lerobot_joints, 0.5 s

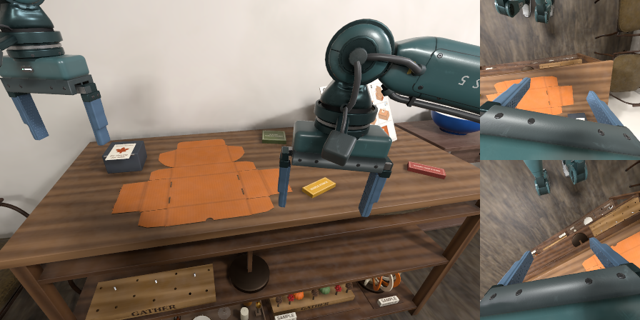R joints 107 25 -84 99 -72 100 -103, 411 -62 235, 0 0 -100, 0 100 0, 110. L joints -22 130 34 91 127 -95 22, 425 359 309, 0 0 -100, 0 100 0, 110. Torso joints 338. Base. Head 10 30. Camera 117 16 470, 85 15 -50, 17 -99 0
{"right_j1.pos": 107.4, "right_j2.pos": 25.3, "right_j3.pos": -83.9, "right_j4.pos": 99.3, "right_j5.pos": -72.0, "right_j6.pos": 100.4, "right_j7.pos": -103.4, "right_grip.pos": 100, "left_j1.pos": -22.1, "left_j2.pos": 130.5, "left_j3.pos": 34.5, "left_j4.pos": 91.0, "left_j5.pos": 127.2, "left_j6.pos": -94.5, "left_j7.pos": 22.5, "left_grip.pos": 100, "t1.pos": 337.9, "forward.pos": 0.0, "left.pos": 0.0, "turn_left.pos": 0.0, "pan.pos": 9.8, "tilt.pos": 30.4}

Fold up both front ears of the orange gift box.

{"right_j1.pos": 107.4, "right_j2.pos": 25.2, "right_j3.pos": -83.9, "right_j4.pos": 99.1, "right_j5.pos": -72.0, "right_j6.pos": 100.5, "right_j7.pos": -103.6, "right_grip.pos": 100, "left_j1.pos": -22.3, "left_j2.pos": 130.6, "left_j3.pos": 34.5, "left_j4.pos": 90.7, "left_j5.pos": 127.2, "left_j6.pos": -94.5, "left_j7.pos": 22.4, "left_grip.pos": 100, "t1.pos": 338.0, "forward.pos": 72.0, "left.pos": -34.3, "turn_left.pos": 7.9, "pan.pos": 9.8, "tilt.pos": 30.4}
